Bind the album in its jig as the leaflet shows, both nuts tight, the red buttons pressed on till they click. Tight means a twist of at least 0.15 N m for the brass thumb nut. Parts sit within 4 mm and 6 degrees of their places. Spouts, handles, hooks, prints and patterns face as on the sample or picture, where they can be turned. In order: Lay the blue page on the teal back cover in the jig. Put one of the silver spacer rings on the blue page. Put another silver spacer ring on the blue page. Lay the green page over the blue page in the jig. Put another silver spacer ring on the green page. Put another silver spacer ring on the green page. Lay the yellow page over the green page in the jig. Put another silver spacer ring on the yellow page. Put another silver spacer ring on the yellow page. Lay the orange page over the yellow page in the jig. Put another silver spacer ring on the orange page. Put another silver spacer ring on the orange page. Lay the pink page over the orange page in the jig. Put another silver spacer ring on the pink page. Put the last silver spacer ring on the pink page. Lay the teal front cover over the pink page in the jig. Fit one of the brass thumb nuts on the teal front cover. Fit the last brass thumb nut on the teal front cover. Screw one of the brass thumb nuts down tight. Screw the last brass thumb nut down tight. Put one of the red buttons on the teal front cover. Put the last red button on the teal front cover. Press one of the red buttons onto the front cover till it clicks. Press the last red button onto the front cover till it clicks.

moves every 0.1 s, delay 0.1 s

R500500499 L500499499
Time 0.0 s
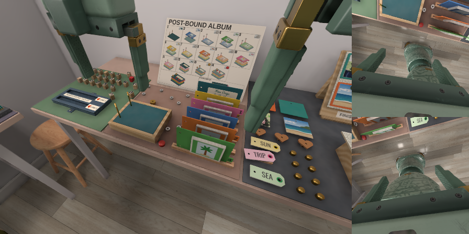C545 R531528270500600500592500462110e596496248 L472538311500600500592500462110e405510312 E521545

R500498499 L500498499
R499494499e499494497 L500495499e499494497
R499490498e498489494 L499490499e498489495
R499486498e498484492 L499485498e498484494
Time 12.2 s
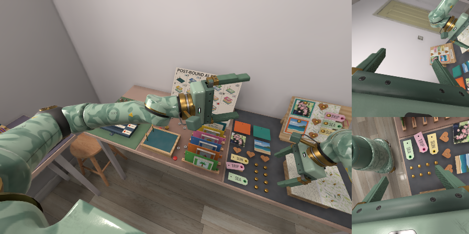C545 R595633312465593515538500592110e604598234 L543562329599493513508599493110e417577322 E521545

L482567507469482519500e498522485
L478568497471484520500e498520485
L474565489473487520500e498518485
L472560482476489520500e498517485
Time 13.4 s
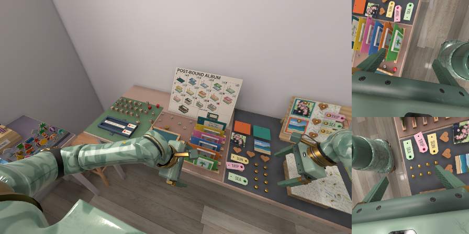C545 R595633312465593515538500592110e604598234 L511629313550585515470533411110e413598303 E521545

L483511483494500509500e499505493
L486508487495501507500e499504494
L489506490496501506500e500503496
L493504493e500502498
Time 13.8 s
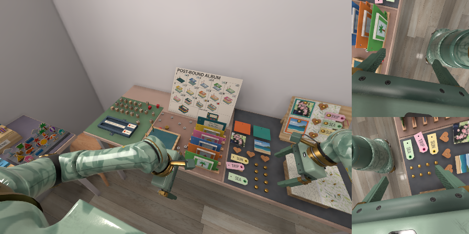C545 R595633312465593515538500592110e604598234 L503634305538592507466521408110e412600299 E521545

L497502497499500502500e500501499
hold
hold
hold
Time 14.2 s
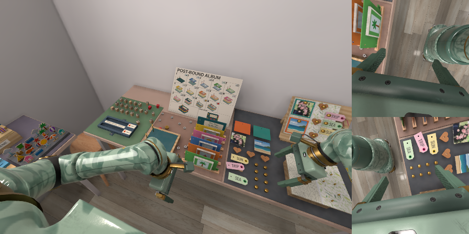C545 R595633312465593515538500592110e604598234 L501636304534594504465517408110e412601299 E521545

hold
B501501500
B504503500
L499499500 B507505500
B510508500
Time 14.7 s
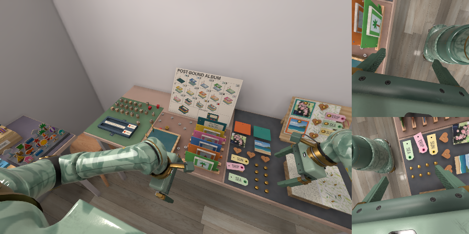C545 R595633313465593515538500592110e604598234 L501636304534594505465517408110e412601299 E521545

B513510500
B516512500
L500500500 B519515500
B522517500
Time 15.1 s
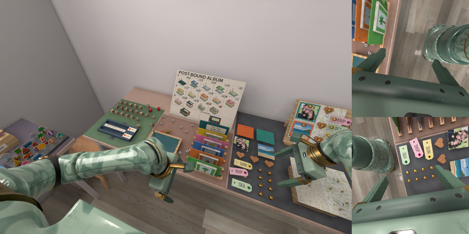C545 R595633313465593515538500592110e605598233 L501635304534594505465517408110e412601298 E521545

B525518499
B526520499
B528522500
B529522500
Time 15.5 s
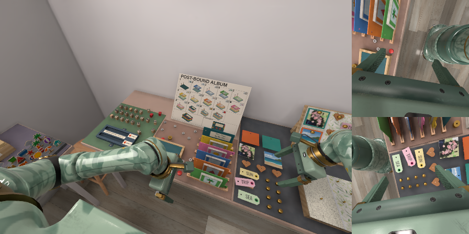C545 R595633312465593515538500592110e605598232 L501636304534594505465517408110e412601297 E521545

B530523500
B531524500
B532524500
B532524499
